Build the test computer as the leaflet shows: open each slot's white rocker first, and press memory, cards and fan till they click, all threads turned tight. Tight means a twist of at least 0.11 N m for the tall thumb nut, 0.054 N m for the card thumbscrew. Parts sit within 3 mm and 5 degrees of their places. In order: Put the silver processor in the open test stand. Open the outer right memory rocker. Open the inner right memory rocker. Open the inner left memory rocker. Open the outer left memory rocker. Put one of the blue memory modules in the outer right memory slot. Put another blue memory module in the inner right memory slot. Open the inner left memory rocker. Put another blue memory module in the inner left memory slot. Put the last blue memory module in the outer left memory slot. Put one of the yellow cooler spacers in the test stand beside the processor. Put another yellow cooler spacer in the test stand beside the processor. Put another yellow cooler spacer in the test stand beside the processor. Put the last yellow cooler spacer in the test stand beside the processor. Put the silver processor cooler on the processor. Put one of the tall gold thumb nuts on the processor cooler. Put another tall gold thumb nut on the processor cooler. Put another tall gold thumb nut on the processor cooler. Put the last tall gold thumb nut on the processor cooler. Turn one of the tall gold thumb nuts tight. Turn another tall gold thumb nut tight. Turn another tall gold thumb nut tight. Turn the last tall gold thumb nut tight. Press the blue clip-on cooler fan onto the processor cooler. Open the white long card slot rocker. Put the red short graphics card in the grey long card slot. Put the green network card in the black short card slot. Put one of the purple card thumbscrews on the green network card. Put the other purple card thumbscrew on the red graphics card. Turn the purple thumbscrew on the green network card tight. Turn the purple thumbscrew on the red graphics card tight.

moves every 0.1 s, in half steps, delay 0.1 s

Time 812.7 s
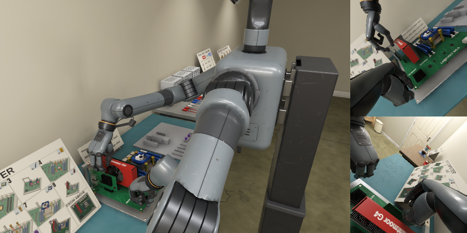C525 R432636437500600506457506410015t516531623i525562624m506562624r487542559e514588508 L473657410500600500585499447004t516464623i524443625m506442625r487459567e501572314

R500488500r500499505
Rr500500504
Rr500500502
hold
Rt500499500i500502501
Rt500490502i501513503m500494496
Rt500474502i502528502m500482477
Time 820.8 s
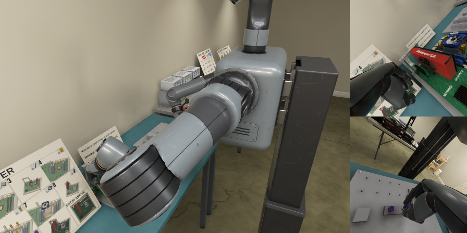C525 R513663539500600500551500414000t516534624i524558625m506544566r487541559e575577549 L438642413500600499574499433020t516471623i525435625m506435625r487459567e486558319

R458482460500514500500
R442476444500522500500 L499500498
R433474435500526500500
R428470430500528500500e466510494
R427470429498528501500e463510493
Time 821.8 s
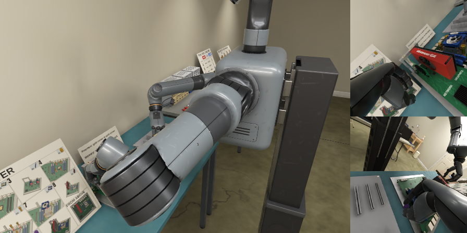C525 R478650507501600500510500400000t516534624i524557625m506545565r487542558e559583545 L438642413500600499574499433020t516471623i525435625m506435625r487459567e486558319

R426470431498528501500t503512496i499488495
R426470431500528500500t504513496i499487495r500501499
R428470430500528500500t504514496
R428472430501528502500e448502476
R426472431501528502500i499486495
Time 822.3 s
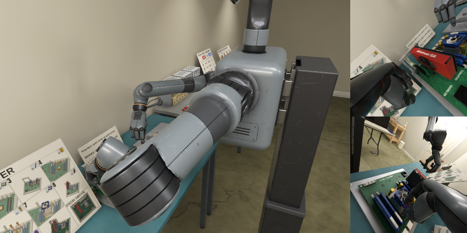C525 R458642488502600500483500401000t516535623i524557625m506545564r486543557e545587539 L438642413500600499574499433020t516471623i525435625m506435625r487459567e486558319

R426470431500528500500
R426470431500528500500
R426472431501528502500
R426472431499528503500
R428472430501528502500
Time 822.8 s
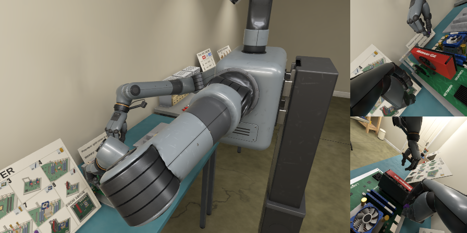C525 R438634469502600500458501409000t516535623i524557625m506545564r486543557e528586529 L438642413500600499574499433020t516471623i525435625m506435625r487459567e486558319

R428472430501528502500
R430474434501528502500
R435480440501526502500
R448488452501520502500
R460496464501514502500
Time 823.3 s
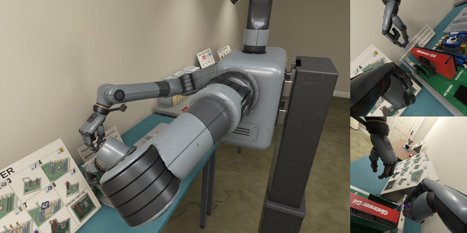C525 R419627451502600499437501423000t516535623i524557625m506545564r486543557e513583513 L438642413500600499574499433020t516471623i525435625m506435625r487459567e486558319

R473508477501512502500
R481518485500508500500
R489524492500504500500
R496526497t504509498i499490496
R501518502t504506498i499493497
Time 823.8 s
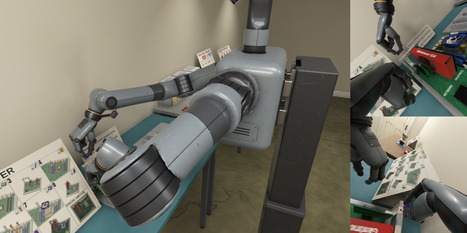C525 R414631445502600499431501428000t516535623i524557625m506545564r486543557e508582504 L438642413500600499574499433020t516471623i525435625m506435625r487459567e486558319

Rm500499501r500499501
hold
hold
hold
hold
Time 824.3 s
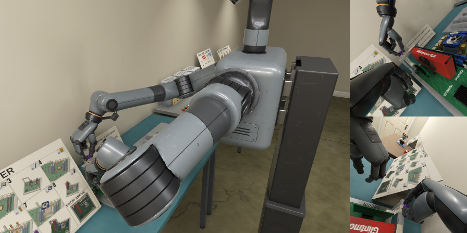C525 R414632446502600499431501428001t518534624i524557625m506544565r487542557e508583504 L438642413500600499574499433020t516471623i525435625m506435625r487459567e486558319

hold
R499506498
R496514497501500497500
R498516496503500496500
R499514498
R500508500500500500500
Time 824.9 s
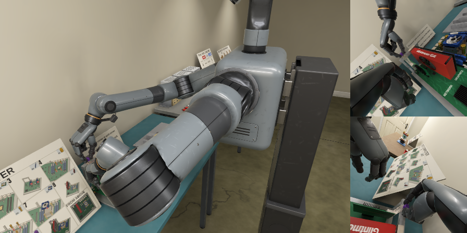C525 R413634445504600500431503428001t518534624i524557625m506544565r487542558e508582502 L438642413500600499574499433020t516471623i525435625m506435625r487459567e486558319

hold
hold
R500502500t501508498i499494498m500500501r500500501
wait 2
Rt501510498i499492497
R500500500500504500500m500500499r500500499
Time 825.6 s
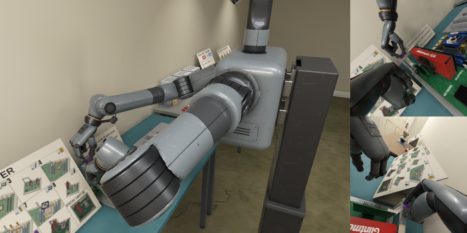C525 R413635445504600500431503428001t517533624i524557625m506544566r487542558e508583502 L438642413500600499574499433020t516471623i525435625m506435625r487459567e486558319

R500500500500520500500t502511497i499490496
R501500502500540500500t502512496i499489496m500501498r500500498
R501502502500566500500t503514496i499488496
R500502504500586500500t503514495i499487495
R502502504500598500500r500501500e514532473
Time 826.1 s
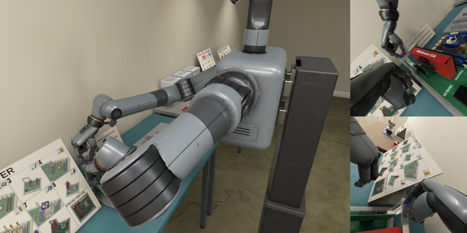C525 R413635445504600499412503452000t516534624i524557625m506545564r486542557e511587503 L438642413500600499574499433020t516471623i525435625m506435625r487459567e486558319

R502502504500600500500
R499500503501570502500t504513496
R499500503503528501500
R499500503502506499500
hold
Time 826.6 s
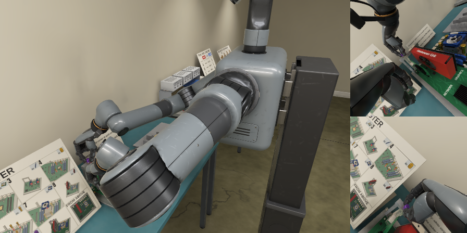C525 R414635445501600497402501517000t516534623i524556625m506545564r486543557e512592495 L438642413500600499574500433020t516471623i525435625m506435625r487459567e486558319

Rt503512497i499490496
Rt501505499i499496499
Rt500500499i500501500
Rt500499500i500501500
Rt500499500i500502500
Rt500498500i500502500
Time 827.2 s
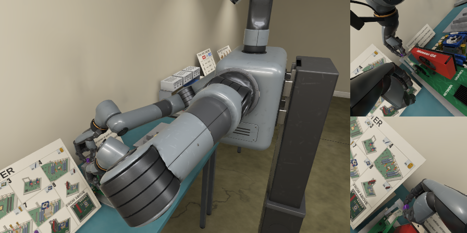C525 R413635446501600497402502518003t516532623i524558625m506545564r486543557e512592495 L438642413500600499574499433020t516471623i525435625m506435625r487459567e486558319

Rt500497500i500504500
Rt500497500
R502500499t500499500i500503500m500499503r500499503
Rt501500500i500502500m500499507r500498506
Rt501501500m500498507r500497507
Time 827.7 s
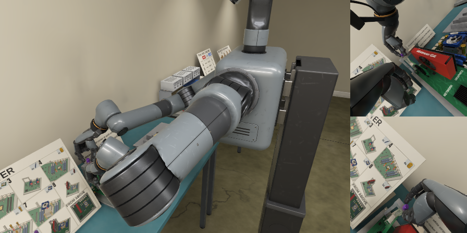C525 R413635446501600497402502518008t515529624i525562625m506545564r486543557e512592495 L438642413500600499574499433020t516471623i525435625m506435625r487459567e486558319

R500484500m500500507r500498506
R501466502m500500505r500499504
R510466511
R521476521500502500500
R535490534500504500500r500500501
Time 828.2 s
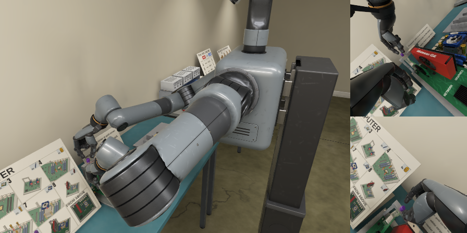C525 R414630447501600497402502518007t516530624i525563625m506544574r487540566e512592497 L438642413500600499574499433020t516471623i525435625m506435625r487459567e486558319

R543498543500504500500e533518549
R557506557500506500500
R569510569502506499500
R574514575502506499500
R576516574501506497500
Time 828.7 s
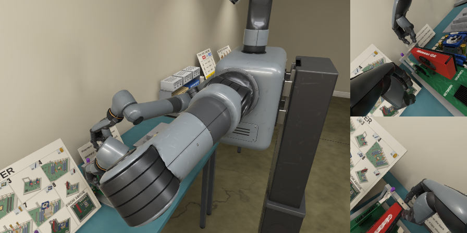C525 R428630460500600498403501522007t516530624i525563625m506544574r487540567e524598510 L438642413500600499574499433020t516471623i525435625m506435625r487459567e486558319

R577518576501508497500e578516560
R577518576502508499500e584508557
R575518577502506499500e588504553
R575518577500506500500e590500547
R577518576499508498500e593494544
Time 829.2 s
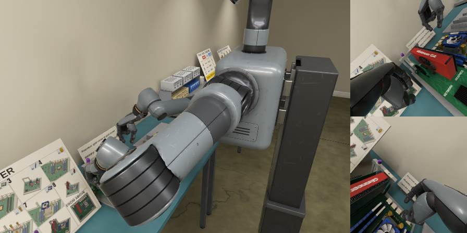C525 R448634481500600498404501528007t516530624i525563625m506544574r487540567e547602526 L438642413500600499574499433020t516471623i525435625m506435625r487459567e486558319

R577516576501508497500
R574518575502506499500
R574518575502506499500
R576518574502506499500
R576518574500506500500e595450527
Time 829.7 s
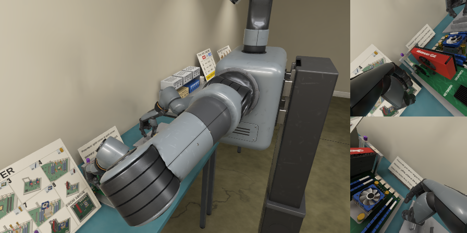C525 R469639502500600498406501535007t516530624i525563625m506544574r487540567e573598536 L438642413500600499574499433020t516471623i525435625m506435625r487459567e486558319

R577516576500508500500
R575516577502508499500
R574518575502508499500
R576518574502506499500
R576518574500506500500e568420502
